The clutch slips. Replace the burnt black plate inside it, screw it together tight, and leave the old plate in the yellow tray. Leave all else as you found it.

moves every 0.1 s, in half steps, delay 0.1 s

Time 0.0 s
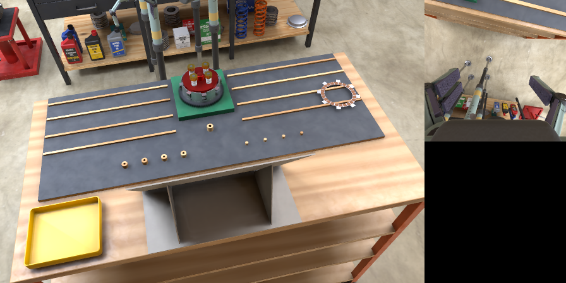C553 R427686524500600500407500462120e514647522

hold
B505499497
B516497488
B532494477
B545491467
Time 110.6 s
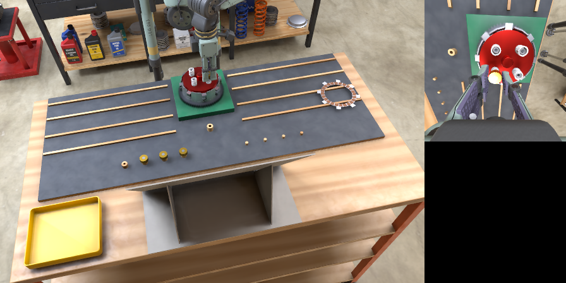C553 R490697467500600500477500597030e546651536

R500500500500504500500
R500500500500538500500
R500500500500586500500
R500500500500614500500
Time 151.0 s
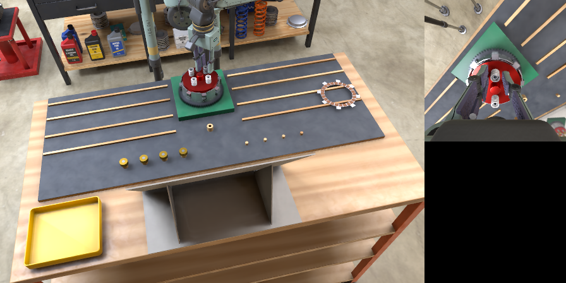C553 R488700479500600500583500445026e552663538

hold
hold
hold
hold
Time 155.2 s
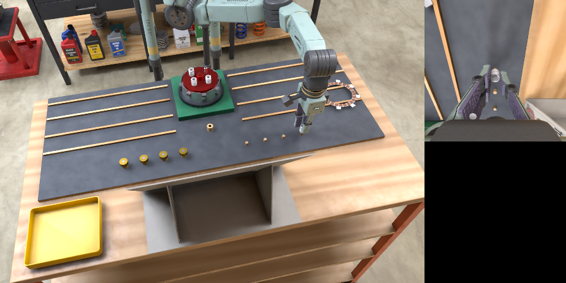C553 R563718427500600500520500402016e549673515

R500516500
R500514500
R500510500
hold
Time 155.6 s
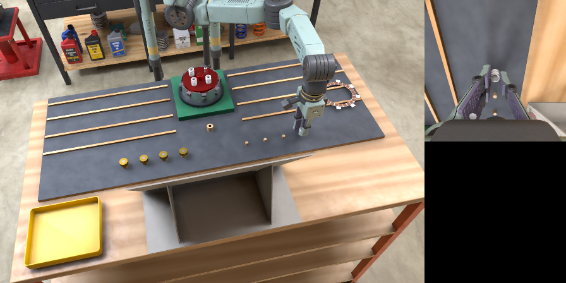C553 R563721427500600500520500402016e549675515

hold
R500500500500500500510
hold
hold
hold
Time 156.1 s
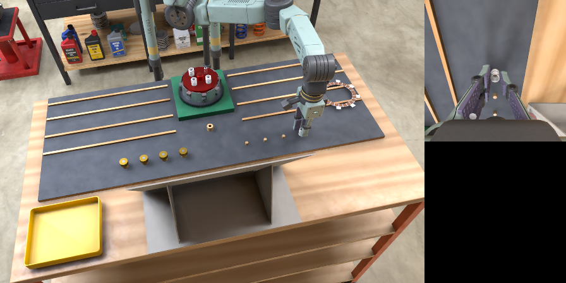C553 R563721427500600500520500402025e549675515

R500496500
R500482500
R498466500
R488456506
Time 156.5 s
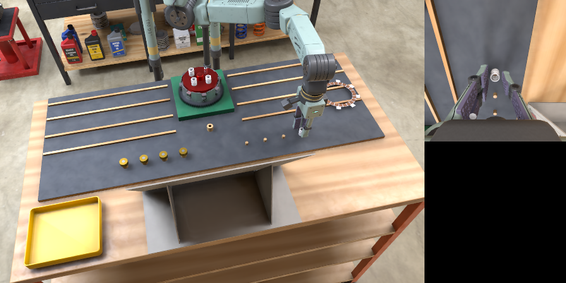C553 R563720427500600500520500402026e549674515

R474454511500498500500
R452458523500488500500
R433468529500480500500
R415472536500474500500
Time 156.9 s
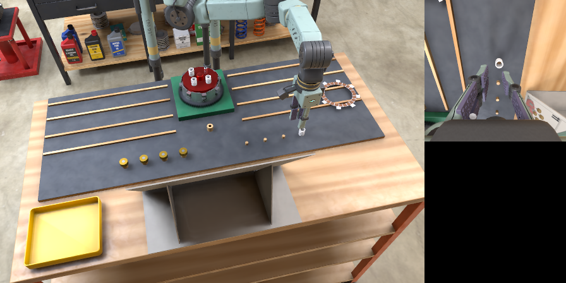C553 R558711430500600500523500403026e549669517

R403470542500472502500
R399470546500472502500
R401468546502474502500
R399468546502474502500
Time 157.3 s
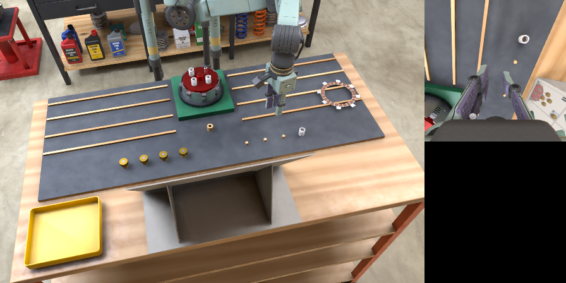C553 R537704439501600499543499410026e550663527

R401470544502472502500
R399470542500468502500
R397470544500462502500
R399474544502466502500
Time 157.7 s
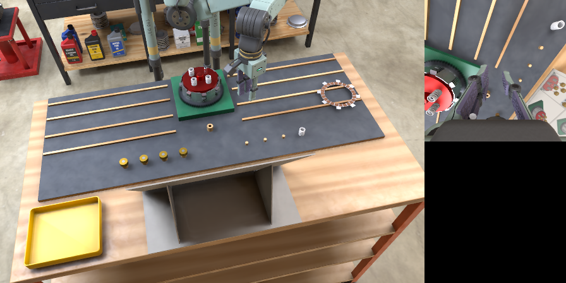C553 R516697448501600499562499421026e548655531

R397476546502472502500
R397482544500478502500e490488486
R397484546500480502500e490492480
R409490540502482502500e490492476
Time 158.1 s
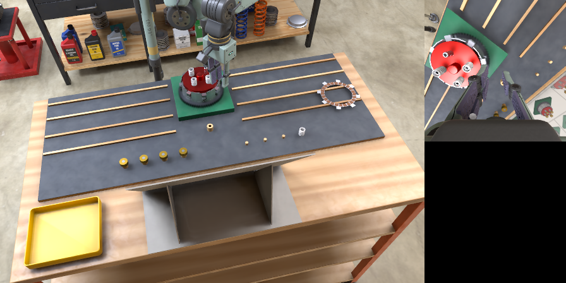C553 R494693458501600499576499435026e545650530

R421492534502482502500e493500470
R441496525500486502500e495506472
R462498515500490502500
R480498508
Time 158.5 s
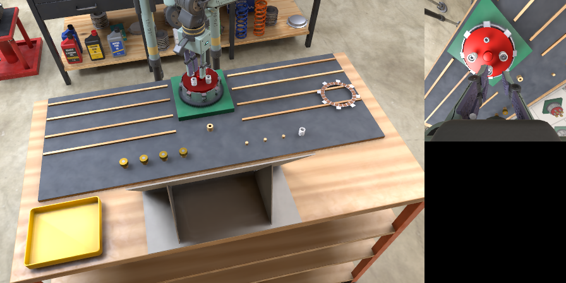C553 R480692464501600499583499444026e543649525

hold
hold
hold
R500514500
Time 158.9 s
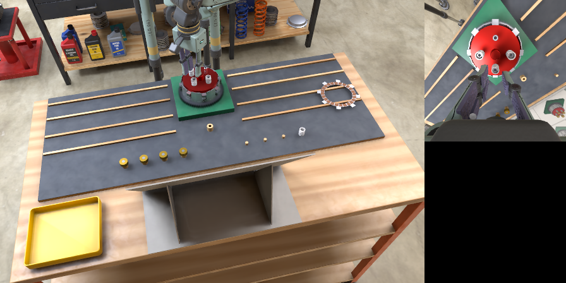C553 R478691465500600500583500445026e543649525

R500526500
R502528500
R500524498
R500520500
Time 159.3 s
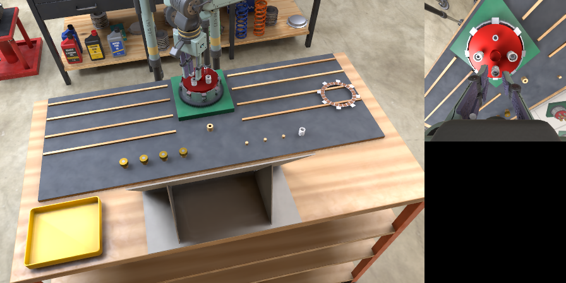C553 R478696465500600500583500445026e544651525

R500516500
R500516500
R500516500
hold
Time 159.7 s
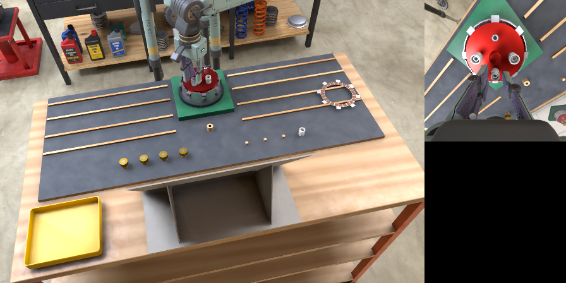C553 R478699465500600500583500445026e545652525

hold
R500500500
R500500500500500500485
hold
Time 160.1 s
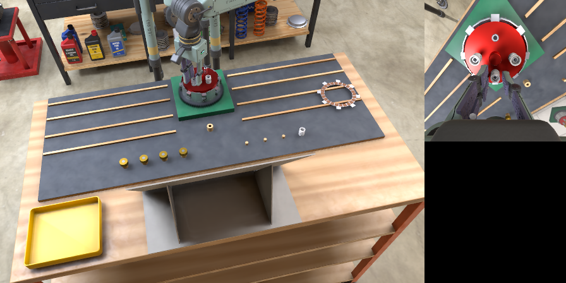C553 R478700465500600500583500445026e545653525

hold
hold
hold
hold
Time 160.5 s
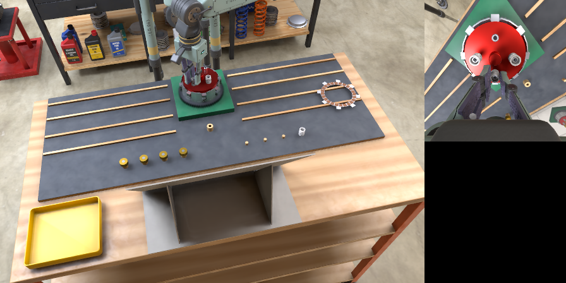C553 R478700465500600500583500445016e545653525

R500500500500500500494
hold
hold
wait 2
R500480500
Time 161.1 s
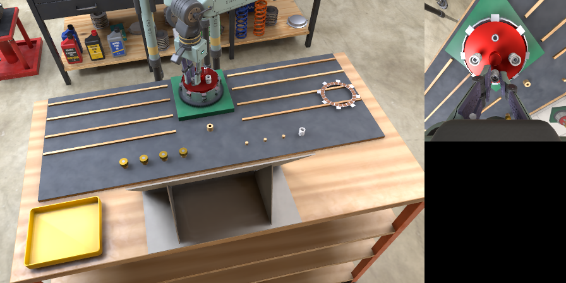C553 R478700465500600500583500445016e545653525

R500460498
R506446496
R516446490502502500500
R542464477500512500500
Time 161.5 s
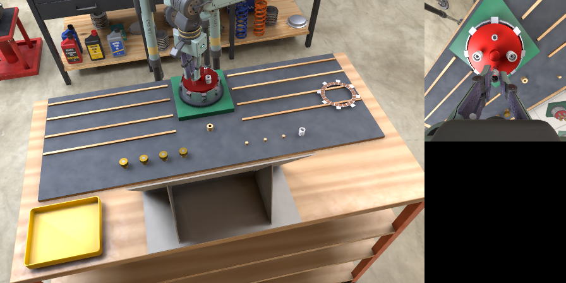C553 R479692464500600500583500445016e543650525

R569488461500524500500
R591508448500528500500
R601518440500528498500
R605526438500532498500
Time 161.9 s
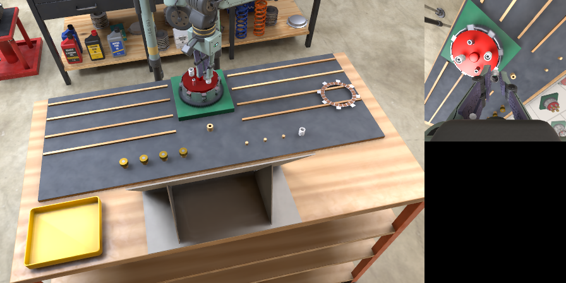C553 R494690456499600500573501432016e547658524

R603530440498538498500e508518500
R605534440498538498500e504510502
R603536442498534498500e504518492
R601540440498532498500e500512486
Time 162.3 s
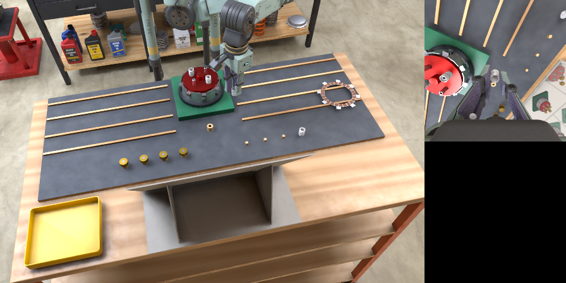C553 R513695445499600501557501418016e548661524

R603538438498534498500e496504482
R601536440498534498500
R595534444498532498500
R579532454498528498500
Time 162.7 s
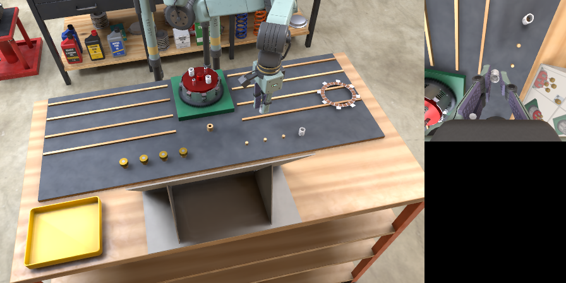C553 R537704431499600501533501406016e548666517

R561528465498522498500
R540534477498514498500
R524542482
R510544492
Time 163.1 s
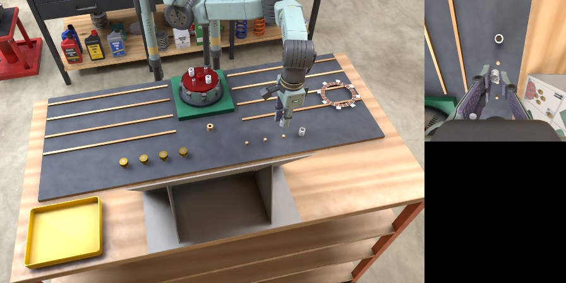C553 R548711425499600501520501402016e547670512

R502540498
R500532500
R500526500
R500520500
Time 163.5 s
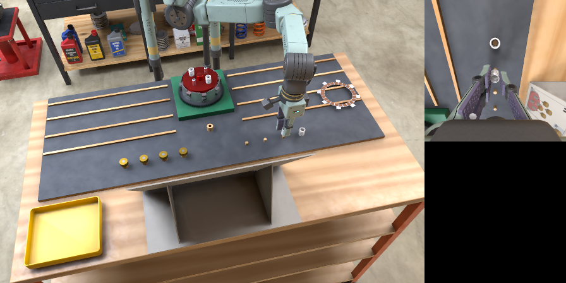C553 R549718424500600500520500402016e548673513

R500518500
R500512500
hold
hold
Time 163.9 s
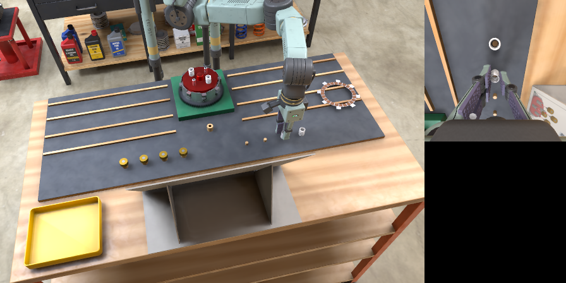C553 R549721424500600500520500402016e549675513

R500500500500500500511
hold
hold
hold
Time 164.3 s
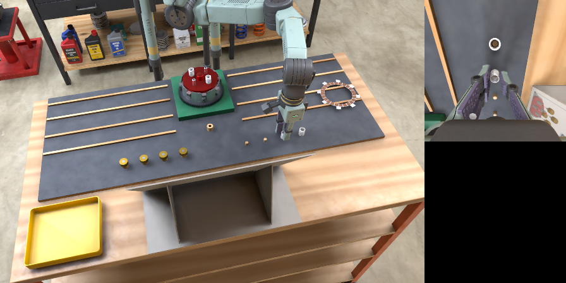C553 R549721424500600500520500402026e549675513

R500496500
R500480500
R496462500
R486450510500502500500
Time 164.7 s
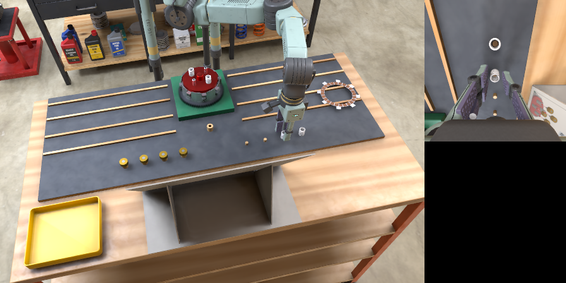C553 R549719424500600500520500402027e548673513

R472450519500506500500
R449456537500516500500
R429462551500524500500
R417462562500528500500
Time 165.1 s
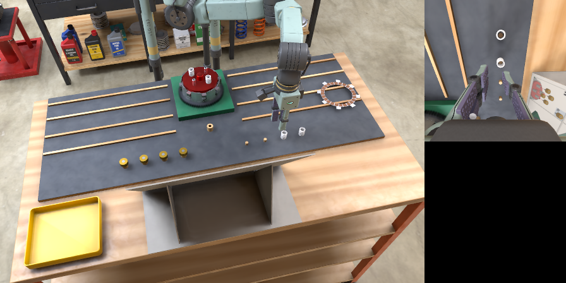C553 R541709430500600500512500401027e549668519

R411460566500528500500
R405460568502530500500
R405460568502530502500
R405462568502532502500
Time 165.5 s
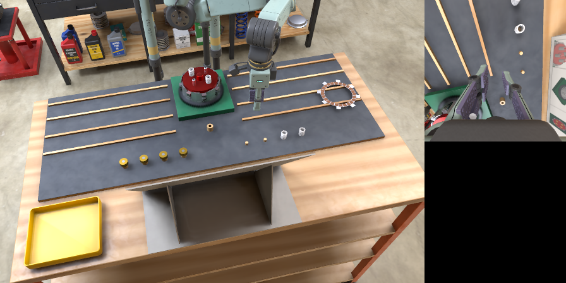C553 R522701443501600499491499400027e550664527

R405466570502536502500
R403472570502534502500
R403476568502528502500
R401482570502526502500
